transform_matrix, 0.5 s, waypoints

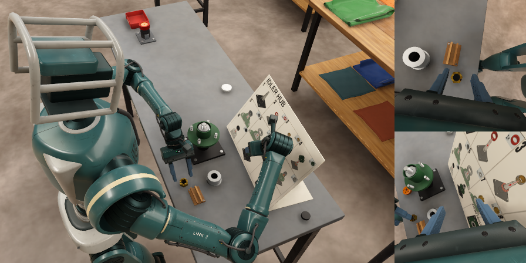R 540 -131 187, 20 52 -83, 93 -36 0, 72. L 295 -25 61, -8 -52 -85, -99 15 0, 51. Base. Camera -2 -623 1108, 33 55 -77, 87 -49 1
right matrix: 0.296 0.934 0.202 0.540 0.778 -0.358 0.516 -0.131 0.554 0.004 -0.832 0.187; gripper: 0.072
left matrix: -0.122 -0.989 -0.079 0.295 -0.843 0.145 -0.518 -0.025 0.524 0.003 -0.852 0.061; gripper: 0.051
base: 0.000 0.000 0.000

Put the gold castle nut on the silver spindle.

right matrix: 0.296 0.934 0.201 0.540 0.778 -0.358 0.516 -0.131 0.554 0.004 -0.832 0.186
left matrix: 0.038 -0.999 0.013 0.297 -0.860 -0.040 -0.509 -0.025 0.509 0.008 -0.861 0.055; gripper: 0.046
